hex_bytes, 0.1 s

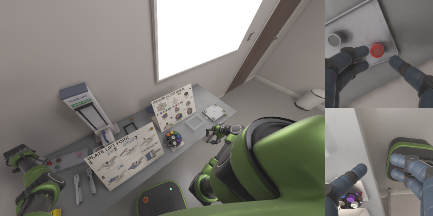R 350 751 341, -15 99 2, 48 9 -87, 32, tips 0 -25 146, 12 24 146, -12 24 146. L -825 816 195, 1 100 0, -99 1 16, 28, tips 0 23 146, 12 -22 147, -12 -21 147. Base. Camera 1678, 0 77 64, 100 0 0

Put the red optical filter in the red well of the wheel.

800800800800800800BE38008008008008008008008008008047F9801800800800C84800800800800800800800800800800800800
